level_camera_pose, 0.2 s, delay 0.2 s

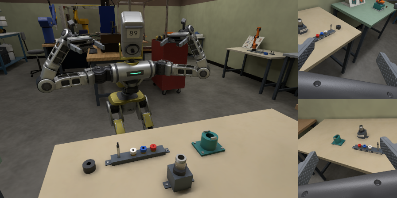R -266 119 815, 74 22 -64, -66 3 -75, 110. L 124 119 991, -58 29 -76, -79 5 61, 110. Base. Camera 484, 0 42 91, 100 0 0
R434530454574522436434503425110 L531530498442529424421505561110 B500500500

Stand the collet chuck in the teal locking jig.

L531530497442529424421505561110 B601492416
